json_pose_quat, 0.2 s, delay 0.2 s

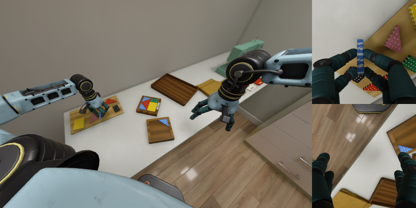R 409 -83 246, 0 0 -100, 0 100 0, 112, tips 19 -66 131, 19 66 131, -19 66 131, -19 -66 131. L 339 478 83, 0 1 -100, -14 99 1, 6, tips 19 4 130, 19 -18 130, -19 -18 130, -19 4 130. Base. Camera 124 31 597, 60 24 -76, 38 -92 0
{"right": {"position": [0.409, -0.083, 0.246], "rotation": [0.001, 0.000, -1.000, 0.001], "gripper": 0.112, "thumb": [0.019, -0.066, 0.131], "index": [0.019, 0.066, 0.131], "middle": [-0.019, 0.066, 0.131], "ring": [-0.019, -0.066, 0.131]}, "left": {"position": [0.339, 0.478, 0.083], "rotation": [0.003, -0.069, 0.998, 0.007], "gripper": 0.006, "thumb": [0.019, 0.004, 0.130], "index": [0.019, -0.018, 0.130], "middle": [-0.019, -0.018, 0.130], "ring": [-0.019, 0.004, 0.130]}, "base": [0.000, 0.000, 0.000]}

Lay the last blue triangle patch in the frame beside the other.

{"right": {"rotation": [0.000, 0.000, -1.000, 0.000]}, "left": {"position": [0.362, 0.352, 0.077], "rotation": [0.003, 0.008, 1.000, 0.000], "gripper": 0.000, "thumb": [0.019, -0.003, 0.126], "index": [0.019, -0.004, 0.126], "middle": [-0.019, -0.004, 0.125], "ring": [-0.019, -0.005, 0.125]}}
